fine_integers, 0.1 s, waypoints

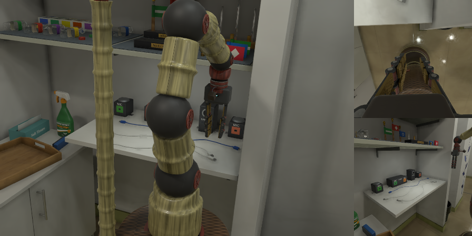R 394 -126 228, 0 0 -100, -30 -95 0, 34. Base. Camera -861 -11 770, 93 2 -37, 4 -100 5
39402,-12596,22785,31018,-4829,69,3397,0,0,0

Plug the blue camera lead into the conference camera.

39402,-12596,18785,31014,-4829,96,3397,32,-3,0
